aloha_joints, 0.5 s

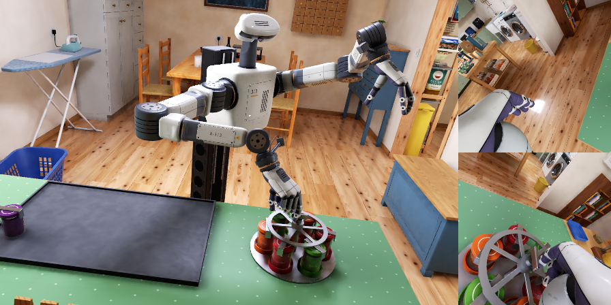R joints 84 81 -86 113 68 -57 35, 530 -385 130, 1 0 -100, 100 6 1, 38, tips 15 12 125, 14 87 125, 6 44 74, -10 40 66, -21 39 60. L joints 111 6 -71 65 68 -98 55, 629 -20 414, 0 0 -100, -100 0 0, 96, tips 15 12 123, 21 -106 124, 4 -106 125, -13 -107 122, -28 -104 102. Torso joints 616. Base. Camera 920 -1146 684, -57 71 -42, 75 65 9
[1.929, 0.111, -1.244, 1.135, 1.185, -1.705, 0.952, 1.00, 0.015, 0.012, 0.123, 0.021, -0.106, 0.124, 0.004, -0.106, 0.125, -0.013, -0.107, 0.122, -0.028, -0.104, 0.102, 1.470, 1.412, -1.495, 1.970, 1.193, -0.995, 0.608, 0.40, 0.015, 0.012, 0.125, 0.014, 0.087, 0.125, 0.006, 0.044, 0.074, -0.010, 0.040, 0.066, -0.021, 0.039, 0.060, 0.616, 0.000, 0.000, 0.000]

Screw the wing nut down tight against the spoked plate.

[1.929, 0.109, -1.245, 1.130, 1.185, -1.703, 0.950, 1.00, 0.015, 0.012, 0.123, 0.021, -0.106, 0.124, 0.004, -0.106, 0.125, -0.013, -0.107, 0.122, -0.028, -0.104, 0.102, 1.458, 1.361, -1.479, 1.890, 1.380, -0.932, 0.275, 0.36, 0.015, 0.012, 0.125, 0.015, 0.078, 0.126, 0.006, 0.043, 0.073, -0.010, 0.040, 0.065, -0.021, 0.039, 0.059, 0.616, 0.000, 0.000, 0.000]
